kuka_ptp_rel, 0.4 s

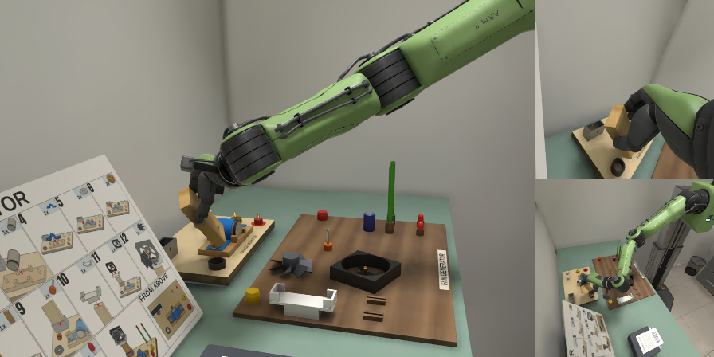R joints 3 58 59 -96 126, 240 -758 151, -16 -46 -87, -76 -51 40, 41, tips 15 18 124, 23 73 125, 6 73 125, -10 43 56. Torso joints 840. Base. Camera 961 -309 428, -88 -38 -27, -39 92 -3

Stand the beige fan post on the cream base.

PTP_REL {A1 5.88, A2 0.32, A3 -10.78, A4 6.35, A5 12.67}
GRIP(26.0)
